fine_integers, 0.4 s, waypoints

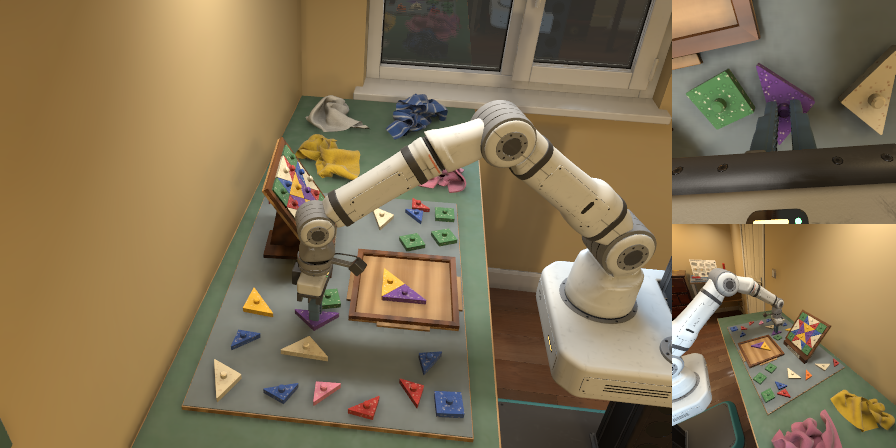R 671 174 37, 0 0 -100, 9 100 0, 12. Base. Camera 522 1093 925, 10 -81 -58, -99 -13 2
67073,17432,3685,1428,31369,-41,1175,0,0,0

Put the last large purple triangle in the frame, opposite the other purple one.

66601,17060,6685,1429,31369,-41,774,3,0,1
